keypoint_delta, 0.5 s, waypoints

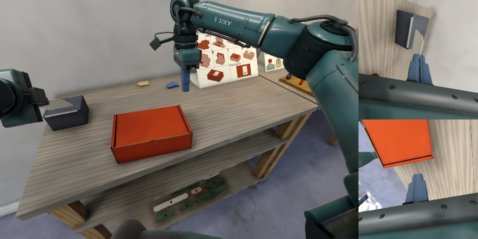R 21 241 451, 2 100 -9, -25 10 96, 0. L -370 228 348, -30 57 77, -20 -82 53, 0. Base. Camera 408, 0 64 77, 100 0 0

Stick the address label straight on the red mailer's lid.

R501500500501500496498501505 L681489497512496507512503502 B500500500
